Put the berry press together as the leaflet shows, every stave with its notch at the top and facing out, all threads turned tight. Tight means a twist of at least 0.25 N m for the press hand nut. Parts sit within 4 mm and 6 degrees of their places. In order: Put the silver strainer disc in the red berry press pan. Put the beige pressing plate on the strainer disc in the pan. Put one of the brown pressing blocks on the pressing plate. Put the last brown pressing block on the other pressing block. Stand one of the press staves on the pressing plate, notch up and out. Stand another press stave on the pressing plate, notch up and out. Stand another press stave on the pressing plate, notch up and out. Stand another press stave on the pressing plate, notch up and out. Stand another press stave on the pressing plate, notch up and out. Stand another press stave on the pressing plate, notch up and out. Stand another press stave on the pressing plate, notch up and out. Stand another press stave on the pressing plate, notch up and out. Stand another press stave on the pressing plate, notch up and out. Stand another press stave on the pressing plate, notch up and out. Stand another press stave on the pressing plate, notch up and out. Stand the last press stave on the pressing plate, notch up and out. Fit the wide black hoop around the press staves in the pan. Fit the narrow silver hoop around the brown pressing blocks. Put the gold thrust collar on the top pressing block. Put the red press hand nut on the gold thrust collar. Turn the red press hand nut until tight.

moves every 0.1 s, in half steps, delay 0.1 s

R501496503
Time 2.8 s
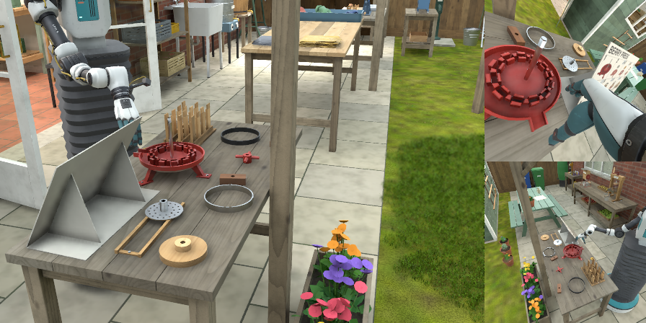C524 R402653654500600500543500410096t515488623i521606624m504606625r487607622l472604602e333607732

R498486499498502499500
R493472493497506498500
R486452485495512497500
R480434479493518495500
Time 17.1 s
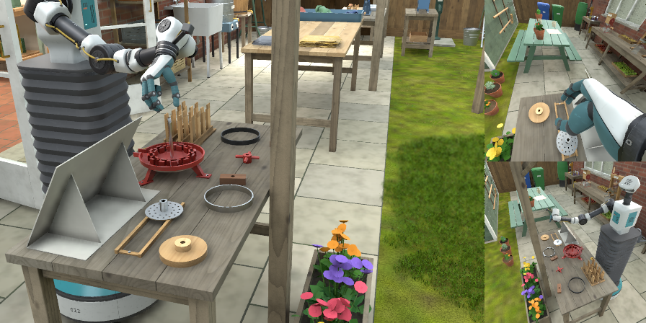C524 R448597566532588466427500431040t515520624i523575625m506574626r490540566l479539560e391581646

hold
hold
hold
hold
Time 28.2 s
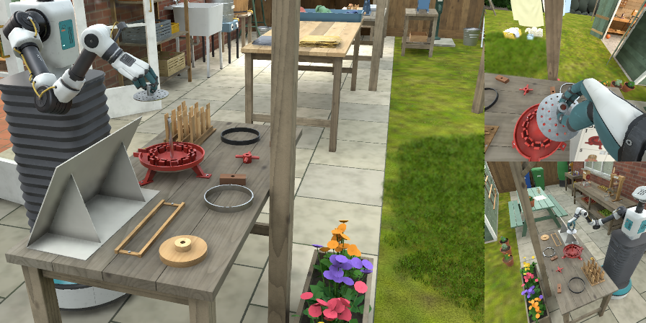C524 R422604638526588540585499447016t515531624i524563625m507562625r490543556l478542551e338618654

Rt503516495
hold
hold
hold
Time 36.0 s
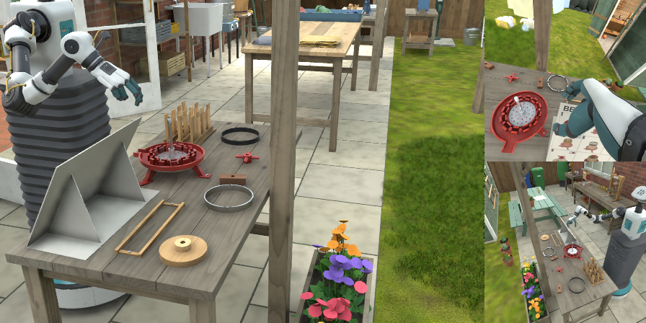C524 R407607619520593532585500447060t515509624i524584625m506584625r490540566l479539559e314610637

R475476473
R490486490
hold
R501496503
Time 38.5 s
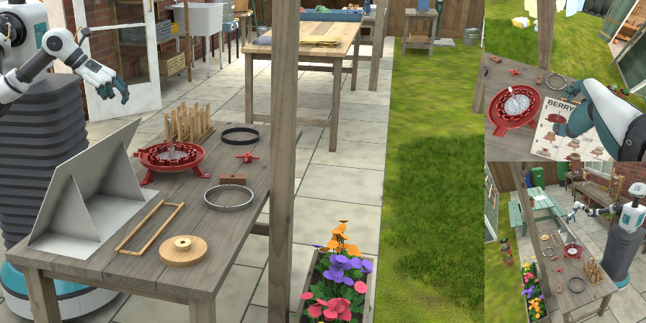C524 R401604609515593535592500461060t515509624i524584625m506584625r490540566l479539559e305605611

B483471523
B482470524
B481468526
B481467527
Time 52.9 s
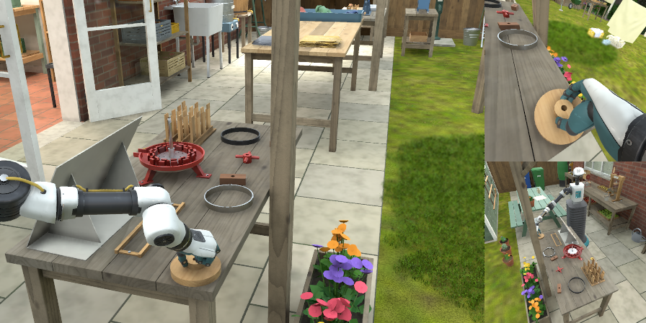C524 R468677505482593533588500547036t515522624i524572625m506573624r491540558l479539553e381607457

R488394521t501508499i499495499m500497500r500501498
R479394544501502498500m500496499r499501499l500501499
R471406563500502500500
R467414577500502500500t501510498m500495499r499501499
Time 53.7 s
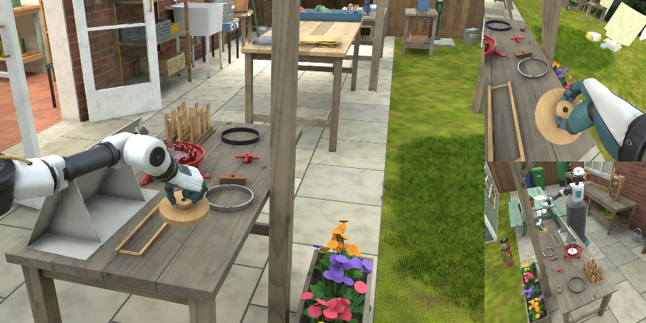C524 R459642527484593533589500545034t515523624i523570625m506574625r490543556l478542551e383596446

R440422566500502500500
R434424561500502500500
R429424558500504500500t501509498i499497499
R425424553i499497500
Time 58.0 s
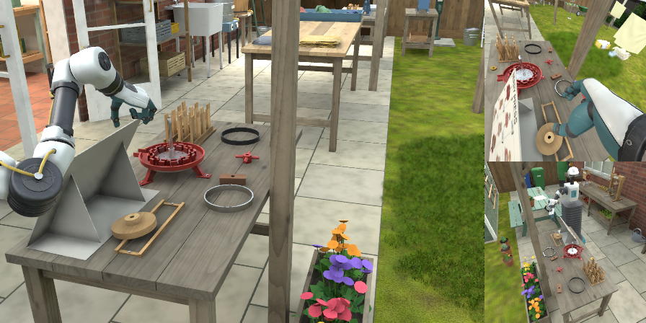C524 R425605559480593531584500554060t515509624i523584626m506584625r490540566l479540560e399608466

B479464538
B479466536
B481469533
B484473528
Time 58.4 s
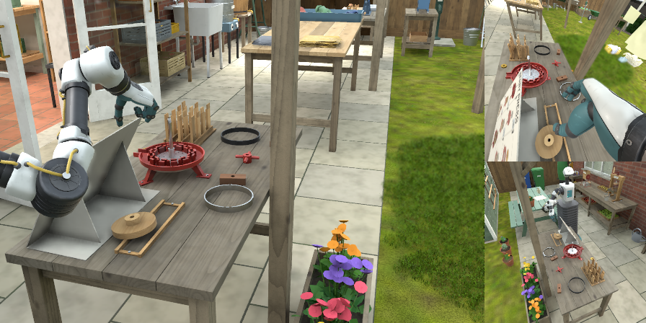C524 R426605561476593529577500563060t515509624i523584626m506584625r490540566l479540560e410609466

B487478524
B489483519
B493489512
hold
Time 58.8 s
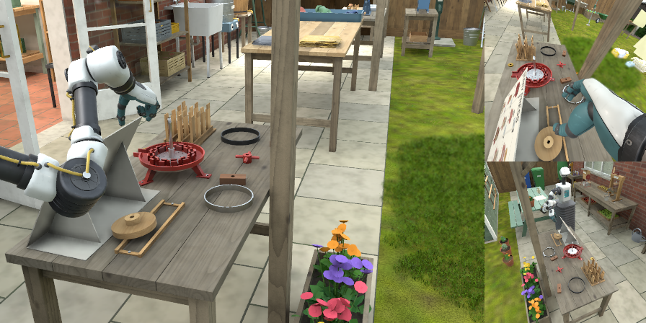C524 R427605562474593527573500568060t515509624i523584626m506584625r490540566l479540560e416609467

hold
hold
hold
hold
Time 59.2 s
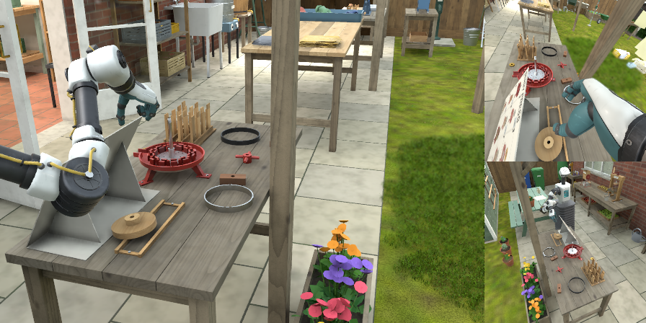C524 R426605563474593527573500569060t515509624i523584626m506584625r490540566l479540560e416609467

hold
hold
hold
hold
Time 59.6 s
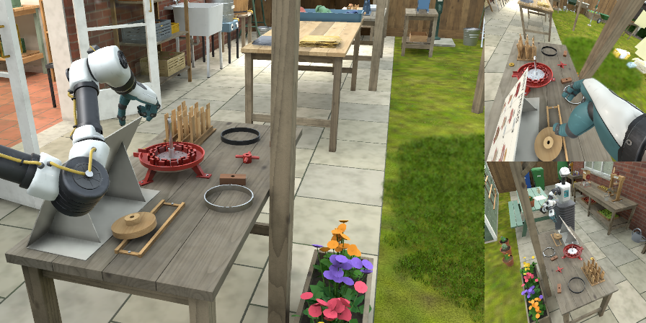C524 R427605563474593527573500568060t515509624i523584626m506584625r490540566l479540560e416608467

hold
hold
R497512498498492499500
R495530494498484499500
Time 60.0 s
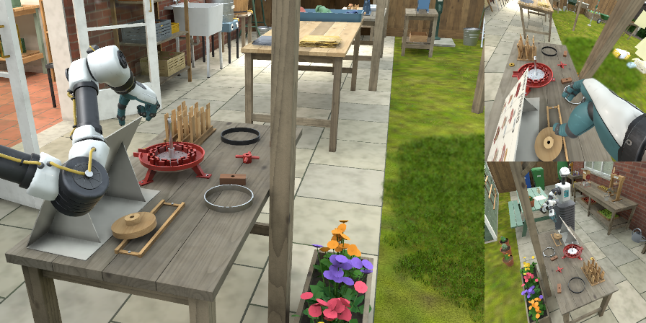C524 R426605563474593527572500569060t515509624i523584626m506584625r490540566l479540560e417608466

R491548492498476499500
R491560489497468498500
R491568489495464497500
R490570490495464497500
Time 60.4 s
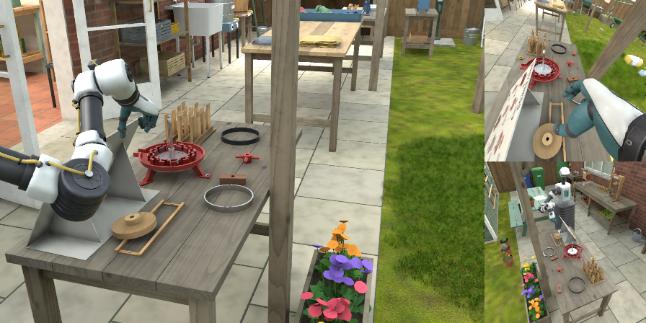C524 R425617561471594519558501582060t515509624i523584626m506584625r490540566l479540560e420606457

R488572492497464498500
R490572490497464498500
R491570489495464497500
R490570490496464495500
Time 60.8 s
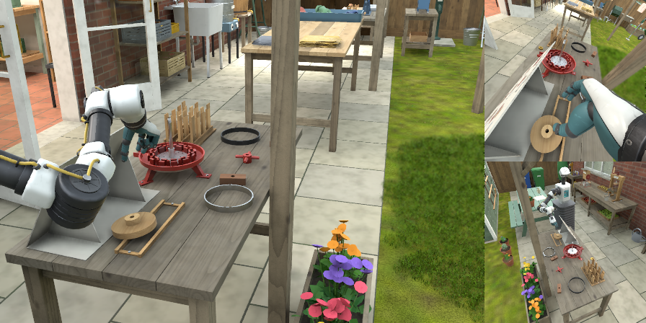C524 R424633558469595508535503594060t515509624i523584626m506584625r490540566l479540560e419609454

R488572489496464495500
R488572489496464495500
R488570489499464494500
R490570490499464494500
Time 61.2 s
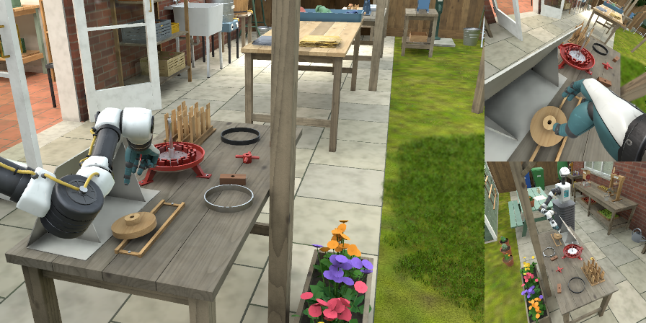C524 R422648556472596497509505599060t515509624i523584626m506584625r490540566l479540560e414616456

R490574490497466493500
R490574490498470496500
R493564493499482497500
R496548495499492497500
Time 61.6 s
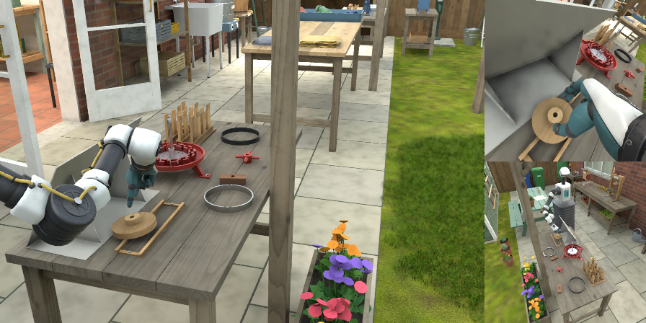C524 R420664554476596490486506599060t515509624i523584626m506584625r490540566l479540560e408622460

R497524498
R498506499
hold
R498496499
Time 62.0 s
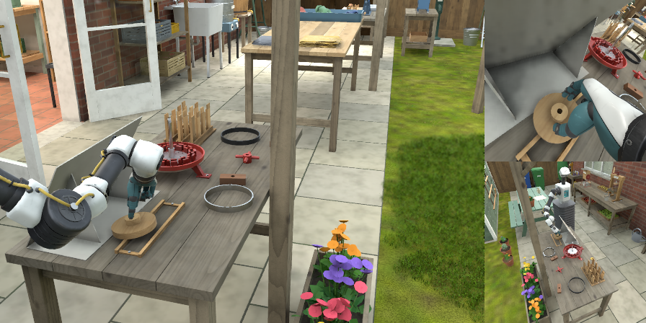C524 R420669554477597490485507599060t515509624i523584626m506584625r490540566l479540560e406623461

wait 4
R499496497
hold
hold
hold
R497512501500498500500
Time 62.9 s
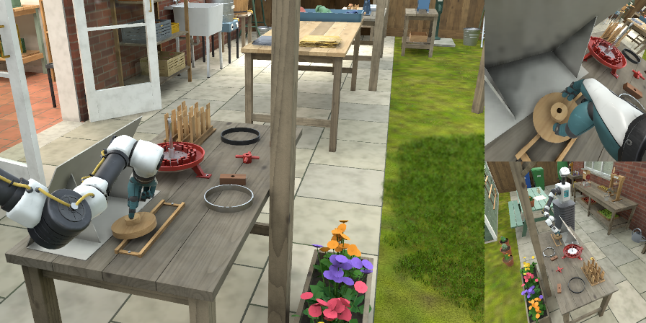C524 R420669553477597490485507599060t515509624i523584626m506584625r490540566l479540560e407623461

R497526501
R497534501
R497530501502500501500
R497516501
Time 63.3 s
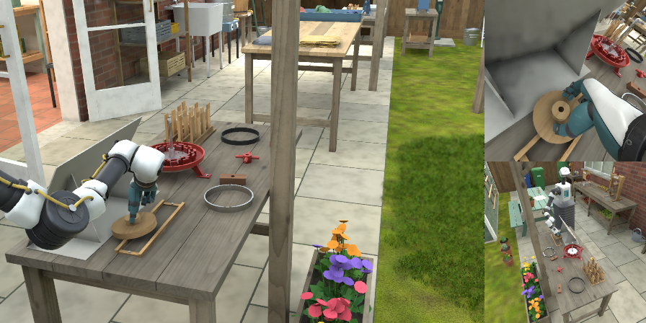C524 R420675554477597489484507598060t515509624i523584626m506584625r490540566l479540560e404625462

R498502499
hold
Rm500501501
Rt500506500i500495500m500495501
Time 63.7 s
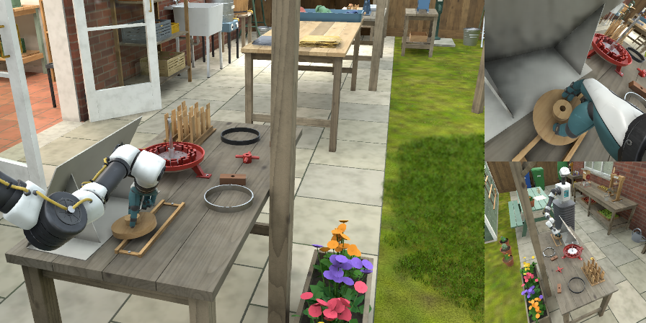C524 R420677554476597491484506599060t515509624i523584626m506584625r490540566l479540560e404625462

Rt500513500i500489500m500489501
Ri500488500m500488500
Rt500502500i500499500m500498500
Rt501511498i500495499m499495499r500501498l500500499
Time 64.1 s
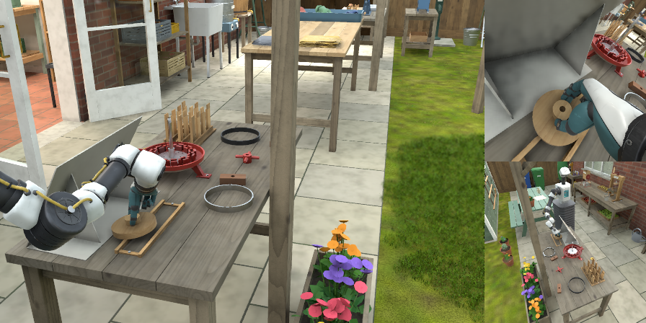C524 R420677554476597491484505599040t515519625i523574626m507575625r490540566l479540560e404625462

Rt502522494i499491497m499491497r500500497l500500497
Rt503531491i499484496m499485496
Rt502528492m499488497r500500497
Rt502526492i499486497m500488497r500500497l501500498
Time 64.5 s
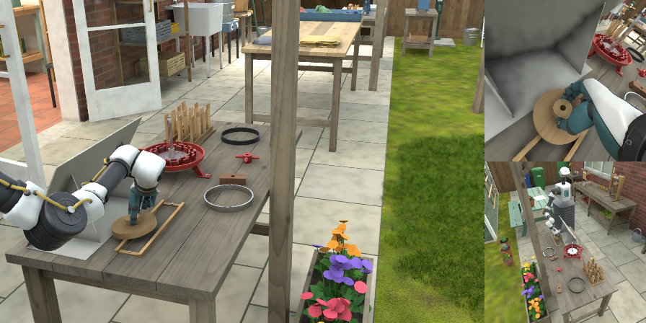C524 R420677554476597491484506599034t515523624i524572625m506572624r490540563l479540557e404626462

Rt502523494i498487498m500490498l501501498
Rt502520494i498489498m500492498r500500497l501501498
R498494499t501519495m500493499l500500498
R498476499i499490498r500500497l500500498
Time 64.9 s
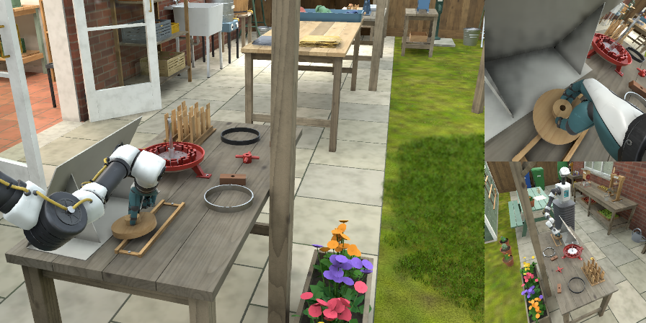C524 R420677554476597490484506599034t515523624i524572625m506572624r491540560l479540555e404625462

R497450501t501515496i499492498m500495499l500500498
R499422502t501512498i499493499m500495499r499501498l500500498
R498406503t502511498l500501498
R499394509500502500500t502513497i499492498
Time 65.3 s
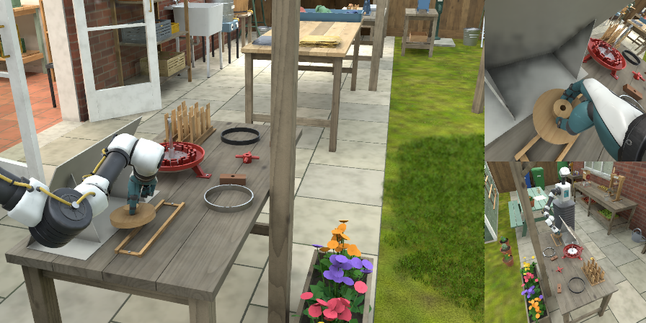C524 R420664554476597490484506599035t514522624i524573625m506573625r490541557l479540552e409621461

R500388514500506500500t502516496i499491498m500493498r500501499
R501390520500506500500t502518496i499490498l500501499
R502388521499506502500m500492498r500502499
R501388523501506503500t502521495i499488498m500490498
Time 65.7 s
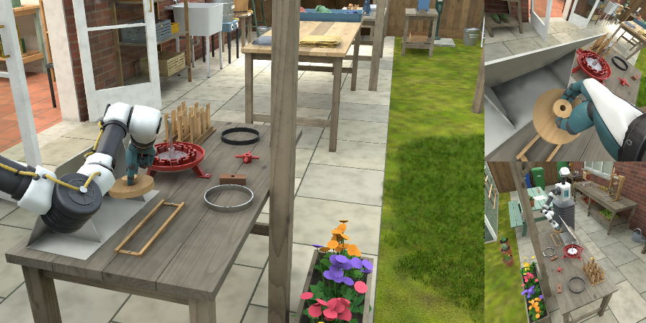C524 R421641558476597491488506599035t515523624i524573625m506573625r490542556l478542551e413614465

R501386523502506501500t502520495m500490497
R501386520500504500500m500491497
R501386523500506500500t502518495
R501392530500508500500t502517496i498490498m500493498
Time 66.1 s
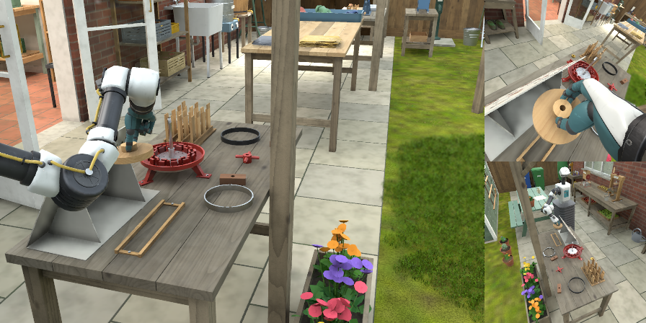C524 R422621562475596492491506599034t515523624i524572626m506572625r490543556l478542551e414609473

R501398542502512501500t502516496
R500414563502520504500t502515497m500494498
R498434581502526504500i499491498
R494460598502530504500
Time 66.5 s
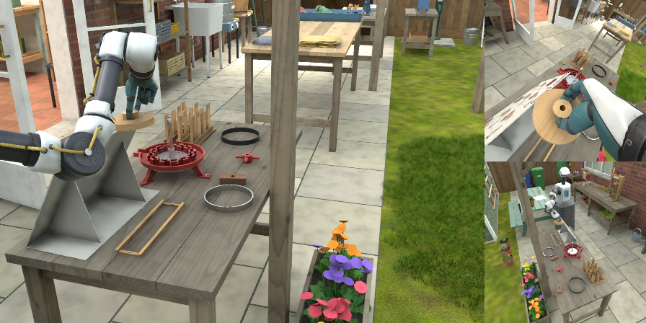C524 R422601576472596497505505600035t515522624i524572626m506572625r490543556l478542551e405600496

R492480604503534502500
R488494599503538502500
R485498589504538501500
R478498575504538501500
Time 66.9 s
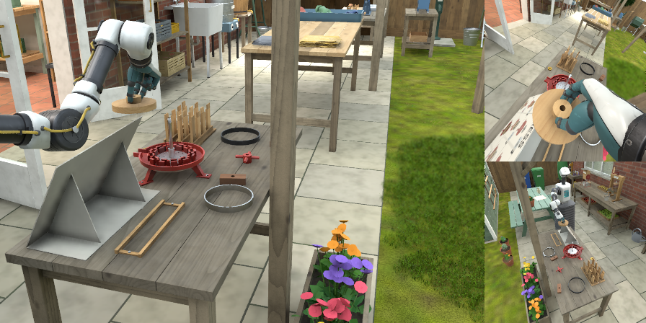C524 R420599597469595506530504595035t515522624i524572625m506572625r490543556l478542551e391592512

R470498562506540502500
R463500547506540502500
R460504538506538502500
R456512528506538502500
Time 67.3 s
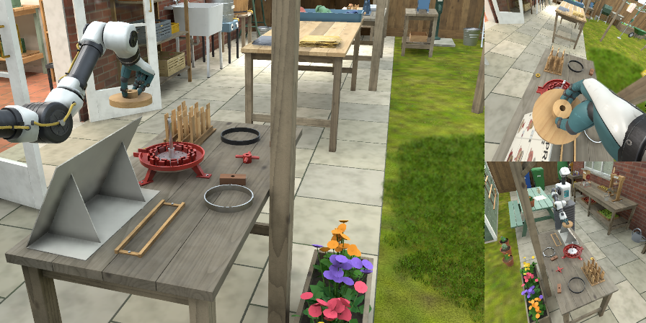C524 R414599608470594516552502585035t515522624i524572625m506572625r490543556l478542551e383592517

R455520520506536502500
R463524511504530501500
R473522504502522501500
R486512500
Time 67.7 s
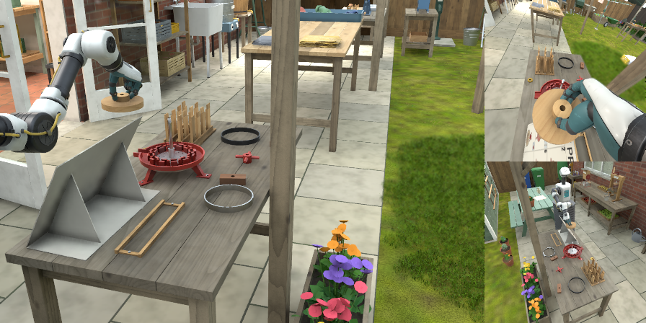C524 R406604612474593526572500569035t515522624i524572625m506572625r490543556l478542551e372600519

R494502498
hold
hold
hold
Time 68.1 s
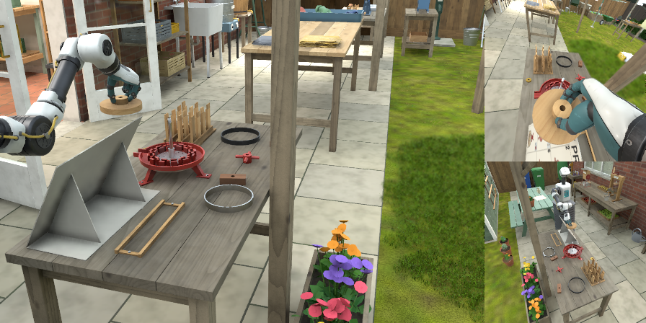C524 R406605612475593527573500569035t515522624i524572625m506572625r490543556l478542551e371600519

B502506496
B506518488
B510531479
R483492503501500498500 B514542472
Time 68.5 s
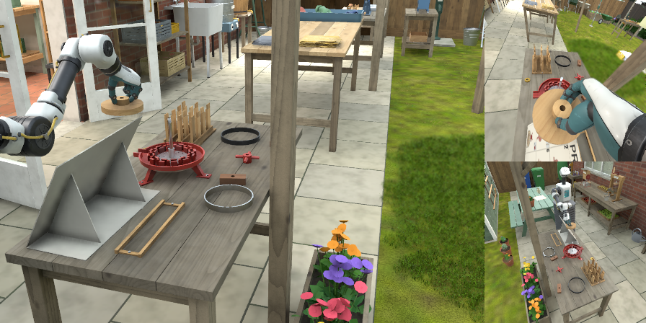C524 R406606611475593527575501566035t515522624i524572625m506572625r490543556l478542551e367600519

B517551466
B520557461
R502498497 B521560458
B521559459
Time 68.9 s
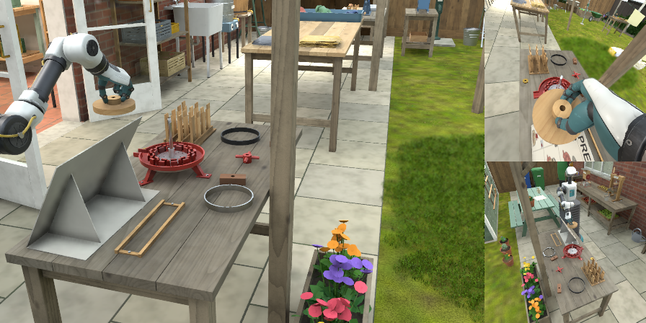C524 R399605611479593530582500557035t515522624i524572625m506572625r490543556l478542551e352600523

B520557461
B518552464
B515546468
B512535476
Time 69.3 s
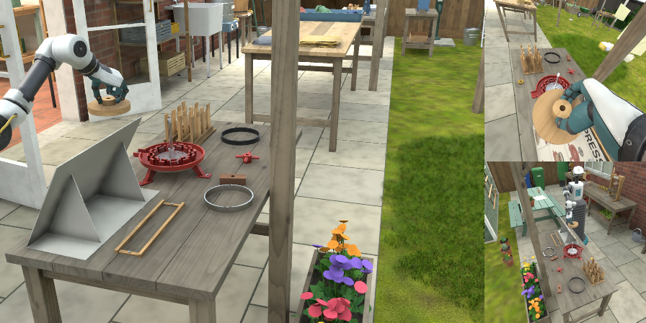C524 R396605611482593532588500548035t515522624i524572625m506572625r490543556l478542551e339601528

B508523484
B504510493
B502503497
B504503497
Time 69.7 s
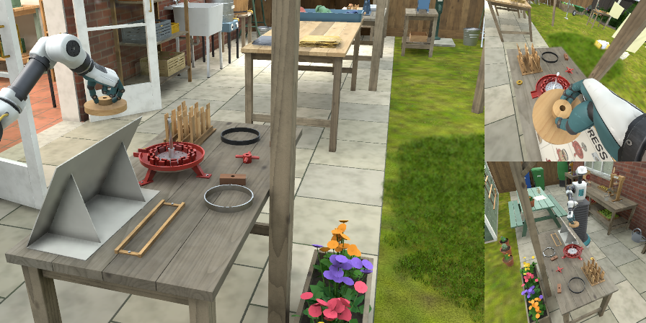C524 R395605611483593533589500545035t515522624i524572625m506572625r490543556l478542551e336601529

B508506494
B512510490
B516513487
B520517484
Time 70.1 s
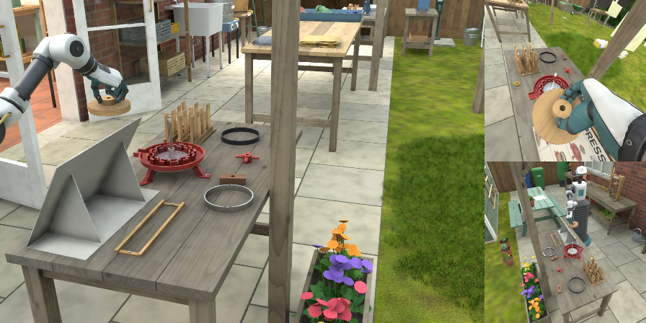C524 R397605612484593533590500543035t515522624i524572625m506572625r490543556l478542551e335600533

B524519482
B528521479
B531523476
B533525473
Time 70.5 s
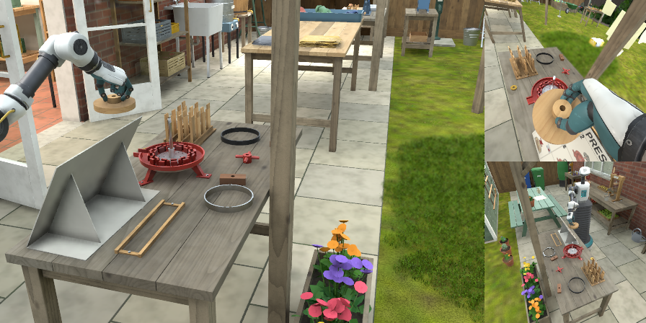C524 R400605616486593534592500538035t515522624i524572625m506572625r490543556l478542551e335600540

B536527471
B540529470
B543532468
B544533466
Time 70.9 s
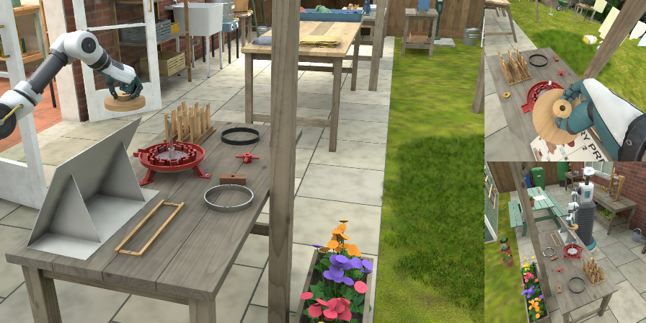C524 R408605623489593535596500529035t515522624i524572625m506572625r490543556l478542551e336600554

Rt501516496i498491498m501495499 B546534464
B548535463
B549536462
B550537461
